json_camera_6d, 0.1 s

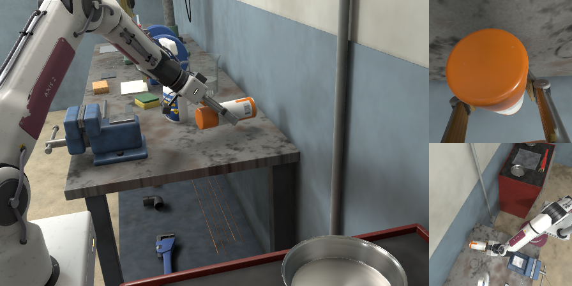R 37 -79 1288, 72 49 49, -41 -27 87, 64. Camera 521, -8 -91 -41
{"arm": {"position": [0.037, -0.079, 1.288], "rotation": [-0.560, 0.828, -0.009, -0.411, -0.268, 0.871], "gripper": 0.064}}

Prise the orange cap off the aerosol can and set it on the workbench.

{"arm": {"position": [0.035, -0.118, 1.280], "rotation": [-0.465, 0.867, -0.178, -0.535, -0.116, 0.837], "gripper": 0.057}}
